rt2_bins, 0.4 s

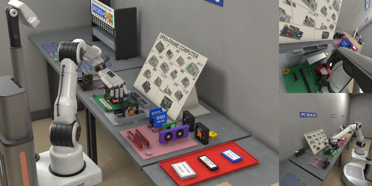R 501 304 826, 0 0 -100, 39 -92 0, 22, tips 24 36 154, 24 96 156, 9 62 105, -14 58 94, -30 56 84. Base. Camera -586 -1582 1888, 50 76 -42, 83 -55 0

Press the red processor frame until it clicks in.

0 127 128 121 128 128 128 214 128 128 128 128 128 128 128 128 128 128 128 128 128 128 128 128 128 128
